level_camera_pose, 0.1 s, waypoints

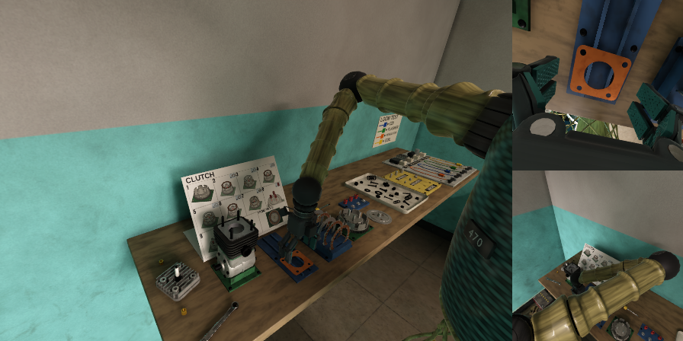R 163 576 624, -1 100 0, 81 0 59, 104. Base. Camera 642, 2 41 91, 100 -4 0
R541644406499600500581500559104 B500500500

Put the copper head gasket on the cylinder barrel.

R541655406499600500581500559099
